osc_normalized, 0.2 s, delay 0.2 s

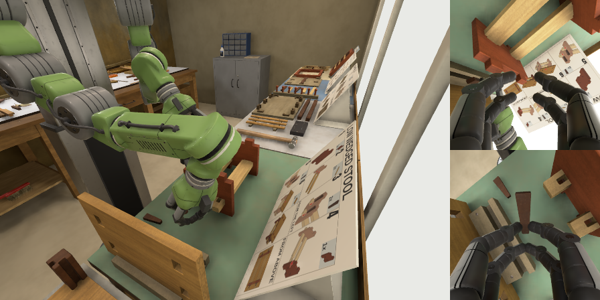R 514 -159 94, -39 3 -92, 48 86 -18, 7, tips 18 -11 146, 18 12 146, -18 5 145, -18 -5 145. L 470 -8 206, 62 -5 -78, 52 77 36, 25, tips 18 20 147, 18 -21 146, -18 -21 146, -18 21 146. Base. Camera 774 -409 485, -43 74 -52, 88 48 -4

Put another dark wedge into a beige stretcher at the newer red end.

[-0.003, -0.004, -0.001, 0.006, 0.006, 0.001, 1.00, 0.000, 0.000, 0.000, 0.000, 0.000, 0.000, 0.000, 0.000, 0.000, 0.000, 0.000, 0.000, -0.046, -0.102, -0.018, 0.104, -0.073, -0.175, 0.59, 0.000, 0.000, 0.000, 0.000, 0.000, 0.000, 0.000, 0.000, 0.000, 0.000, 0.000, 0.000, 0.000, 0.000, 0.000]
